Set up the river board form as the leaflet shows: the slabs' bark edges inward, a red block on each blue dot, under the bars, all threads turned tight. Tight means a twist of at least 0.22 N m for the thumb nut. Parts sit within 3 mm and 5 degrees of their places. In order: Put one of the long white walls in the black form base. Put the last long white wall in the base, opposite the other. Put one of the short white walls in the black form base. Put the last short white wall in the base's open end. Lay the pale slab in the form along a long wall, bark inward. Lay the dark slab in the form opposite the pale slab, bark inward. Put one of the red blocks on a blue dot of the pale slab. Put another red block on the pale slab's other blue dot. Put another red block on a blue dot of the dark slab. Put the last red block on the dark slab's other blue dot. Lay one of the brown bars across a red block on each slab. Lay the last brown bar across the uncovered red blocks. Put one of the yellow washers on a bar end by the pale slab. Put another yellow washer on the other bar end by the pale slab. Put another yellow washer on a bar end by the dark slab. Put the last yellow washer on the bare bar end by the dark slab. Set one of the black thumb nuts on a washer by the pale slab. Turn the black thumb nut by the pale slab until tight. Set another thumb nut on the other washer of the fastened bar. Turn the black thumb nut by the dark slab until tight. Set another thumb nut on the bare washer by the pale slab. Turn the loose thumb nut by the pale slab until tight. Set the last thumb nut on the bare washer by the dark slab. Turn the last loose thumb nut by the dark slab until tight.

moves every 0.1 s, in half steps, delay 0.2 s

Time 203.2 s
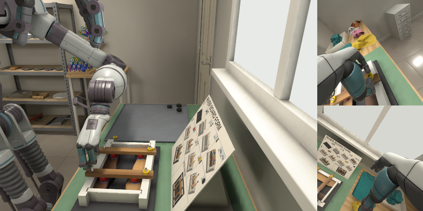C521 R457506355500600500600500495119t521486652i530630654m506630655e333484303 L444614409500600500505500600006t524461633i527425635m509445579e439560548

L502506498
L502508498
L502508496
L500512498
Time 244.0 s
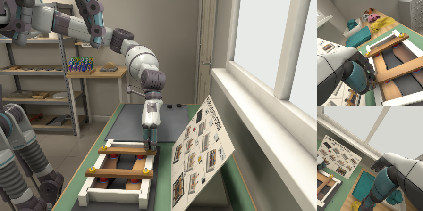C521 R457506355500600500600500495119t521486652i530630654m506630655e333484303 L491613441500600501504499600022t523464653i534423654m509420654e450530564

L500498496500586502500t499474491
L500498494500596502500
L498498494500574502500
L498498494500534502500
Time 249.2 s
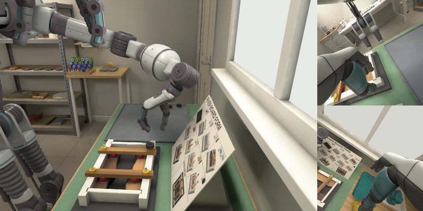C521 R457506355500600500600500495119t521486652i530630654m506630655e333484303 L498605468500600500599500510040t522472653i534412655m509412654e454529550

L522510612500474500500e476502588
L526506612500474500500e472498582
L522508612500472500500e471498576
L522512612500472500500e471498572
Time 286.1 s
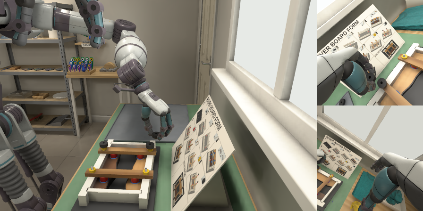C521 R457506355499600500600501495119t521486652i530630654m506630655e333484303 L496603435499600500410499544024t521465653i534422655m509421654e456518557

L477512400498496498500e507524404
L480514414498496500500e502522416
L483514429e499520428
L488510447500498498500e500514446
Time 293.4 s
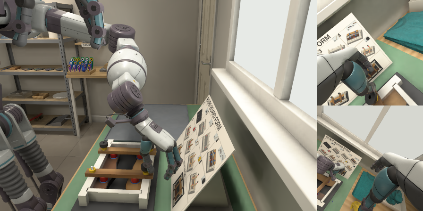C521 R457507355499600501600501495119t521486652i530630654m506630655e333484303 L497611398500600499404500527034t524466652i533412655m509412655e458522517

L497502564502474500500t497507501e501502536
L532502556502476500500t495504500e502496526
L560502530502476502500t496501500e500498498
L570504501502474502500e496504468
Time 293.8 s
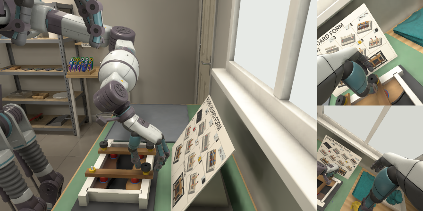C521 R456506355500600500600500495119t521486652i530630654m506630655e333484303 L494611410501600499400501509045t523478654i533412655m509412655e458523523

L552502470502474500500t500494500
L520500451502476500500t503494500e485528429
L473502452502476500500t504496500e476556442
L438504468500474500500e469576464
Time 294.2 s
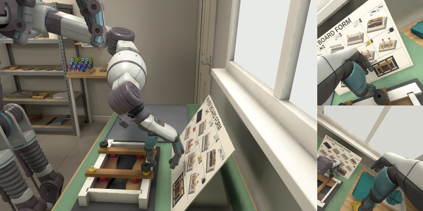C521 R457507355499600500600501495119t521486652i530630654m506630655e333484303 L505612406499600500400499490040t518472653i533412655m509412655e456526514

L426502497500474500500t502503500e465582491
L430502525502476500500t499508501e471570512
L458502529502484498500t497508501
L483502515t495505500
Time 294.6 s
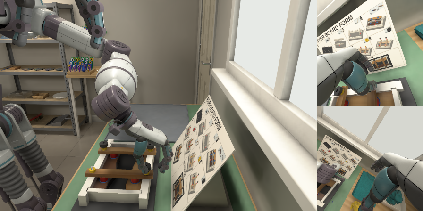C521 R456507355500600500600500495119t521486652i530630654m506630655e333484303 L490612405500600499404499470039t524471653i533412655m509412655e450541511

L498502502t498501500
hold
hold
Lt500499500
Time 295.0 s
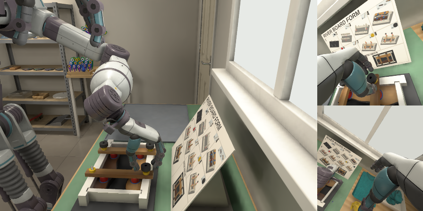C521 R457507355499600500600501495119t521486652i530630654m506630655e333484303 L490612406500600500405500470041t521473653i533412655m509412655e450543512

L498498500
hold
hold
hold
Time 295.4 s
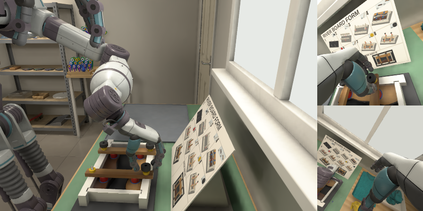C521 R457506355500600500600500495119t521486652i530630654m506630655e333484303 L490612406500600500405500470040t521473653i533412655m509412655e450542512

L512500527
L528500552
L557500548
L575500519e508482505
L566500479t503494500e505480464
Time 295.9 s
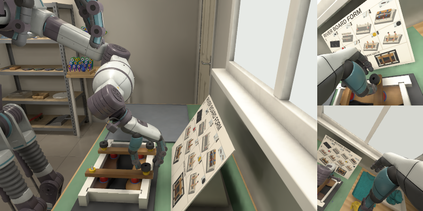C521 R456507355500600501600500495119t521486652i530630654m506630655e333484303 L493612412500600500405500470044t520476654i533412655m509412655e451542518

L532502442t504494500e496488438
L481504434t501498500
L443498450
L429498489t500505500
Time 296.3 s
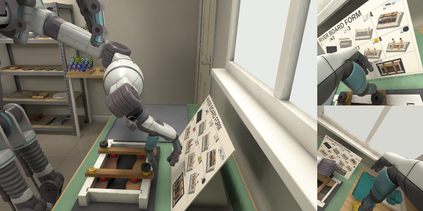C521 R457507355499600500600501495119t521486652i530630654m506630655e333484303 L503612405499600500405499470035t522468653i533412655m509412655e450540509

L436500526t498506500
L474502556t498505500e508504557
L511502565t497502500
L551502548t499499500
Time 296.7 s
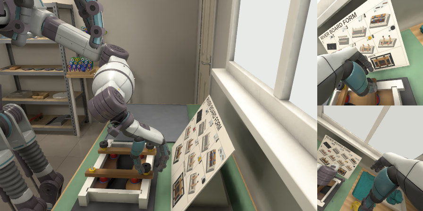C521 R456506355500600500600500495119t521486652i530630654m506630655e333484303 L491612408501600500405501470042t522474653i533412655m509412655e450543513

L573502517
L564502475t502494500e503484464
L530502442t503496500e497486436
L480500436500500500500t502499500
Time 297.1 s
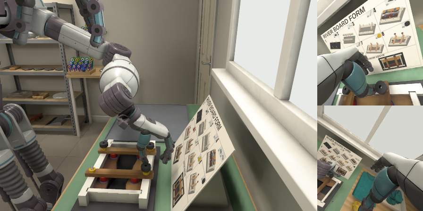C521 R457506356500600500600500495119t521486652i530630654m506630655e333484303 L503612412500600500405499470041t520473653i533412655m509412655e451540515

L443498452
L429500489
L436502526t497506501e500514532
L472502556t496505501e508504557
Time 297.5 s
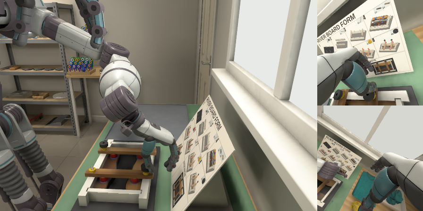C521 R457507355499600501600501495119t521486652i530630654m506630655e333484303 L497612402499600500405499470036t524468653i533412655m509412655e449542508

L511500565e510496561
L551502548t499499500e509490539
L573502517t500497499e508486505
L562502474t502496499e503488464
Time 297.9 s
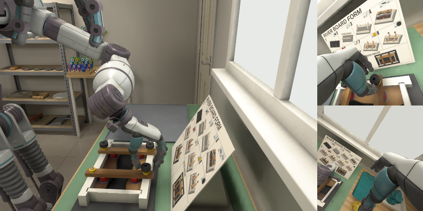C521 R456506355500600500600500495119t521486652i530630654m506630655e333484303 L493612413500600500405500470044t520476654i533412655m509412655e451541518

L528500442t503496499e495492435
L480498436t502499500
L441498450t502502501
L427502487
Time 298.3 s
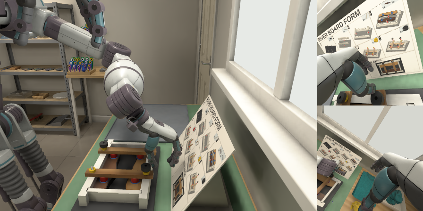C521 R457507355499600500600501495119t521486652i530630654m506630655e333484303 L504612407499600500405499470038t521470653i533412655m509412655e450540509

L430502519t498507501e500514528
L460500525t497505500
L485500511t498502500
Lt499500500
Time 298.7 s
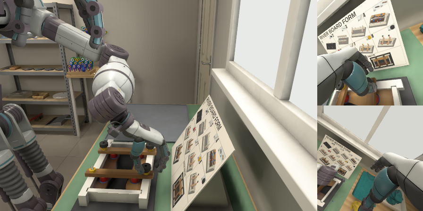C521 R456506355500600501600500495119t521486652i530630654m506630655e333484303 L490612405500600500405500470040t522473653i533412655m509412655e450542511

Lt500498500
hold
hold
L512498533
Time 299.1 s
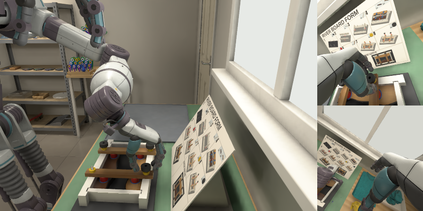C521 R457507355500600500600501495119t521486652i530630654m506630655e333484303 L490612405500600500405500470041t521473653i533412655m509412655e449542511

L528500558
L557500550e511488541
L573500519e510482505
L564500476e503484464
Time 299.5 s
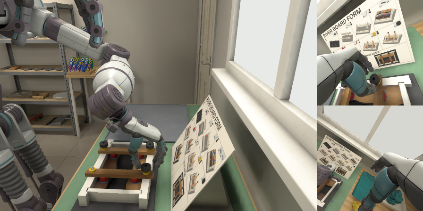C521 R456506355500600500600500495119t521486652i530630654m506630655e333484303 L495612413499600500405499470044t519477654i533412655m509412655e451542518

L530504442t504496500e494492437
L483502435t502499500
L443500450500502498500
L425498487t500504500
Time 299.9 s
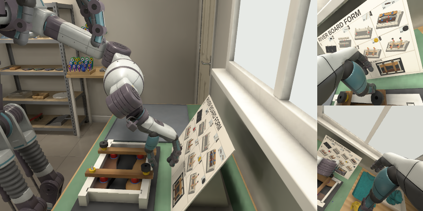C521 R457507355499600500600501495119t521486652i530630654m506630655e333484303 L504612407499600500405499470038t521470653i533412655m509412655e450540509

L430500519t498506501
L460500525t498504500e502506526
Lt498502500
Lt499500500
